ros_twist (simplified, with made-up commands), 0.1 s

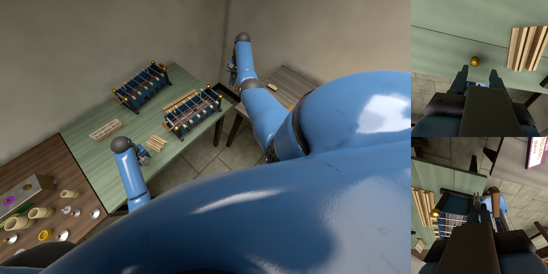R 625 -461 188, -15 15 -98, -71 -70 0, 10. L 428 193 64, 1 -2 -100, 37 -93 2, 50. Base. Camera 86 -26 810, 39 -18 -90, -42 -91 0

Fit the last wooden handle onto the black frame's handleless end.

right_twist: {linear: {x: 0.030, y: 0.064, z: 0.015}, angular: {x: 0.00, y: 0.00, z: 0.71}}
right_gripper: {position: 0.000}
left_twist: {linear: {x: 0.000, y: 0.033, z: -0.009}, angular: {x: 0.04, y: 0.03, z: 0.01}}
left_gripper: {position: 0.050}
cmd_vel: {linear: {x: 0.000, y: 0.000}, angular: {z: 0.00}}
